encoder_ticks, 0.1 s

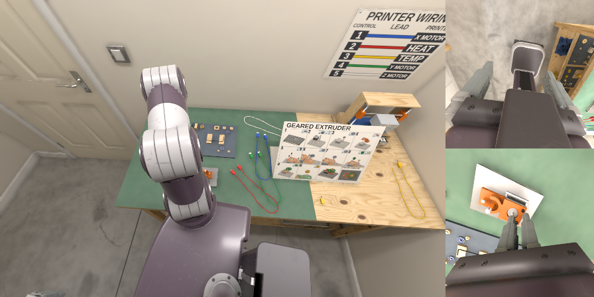R joints 66 10 64 106 -63 0 46, 154 -398 944, 0 0 -100, 75 66 0, 13. L joints -7 9 38 103 0 30 7, 387 145 1072, 0 0 -100, 0 -100 0, 94. Torso joints 849. Base. Head -79 58. Camera -46 -69 1710, 10 -52 -85, -98 -18 0
2799,2167,2772,3250,1327,2046,2568,13,1963,2146,2484,3218,2048,2392,2133,94,849,0,0,2048,1144,2710

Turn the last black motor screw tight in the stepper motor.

2795,2164,2775,3252,1186,2048,2402,13,1963,2146,2484,3218,2049,2392,2132,94,849,0,0,2048,1145,2710
